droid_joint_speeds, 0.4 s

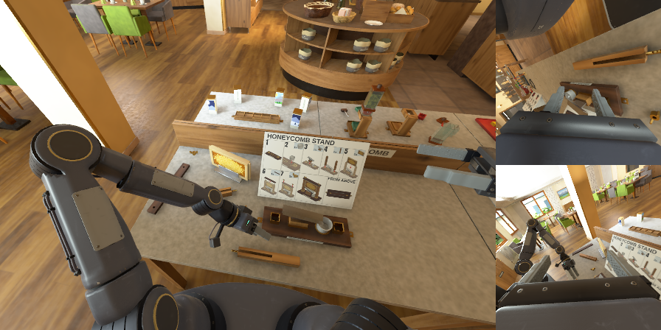R joints -38 -20 -68 97 41 90 99, 337 -326 1302, 43 88 -21, 83 -47 -31, 110. L joints 19 46 35 128 3 14 -26, 324 -19 942, -8 -70 -71, 47 60 -65, 54. Torso joints 573. Base. Camera 50 4 1584, 66 4 -75, 6 -100 0

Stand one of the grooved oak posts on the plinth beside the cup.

[0.00, 0.00, 0.00, 0.00, 0.00, 0.00, 0.00, 0.00, 0.33, 0.30, 0.02, 0.10, -0.96, -0.20, -1.13, 0.51, 0.000, 0.000, 0.000, 0.000]
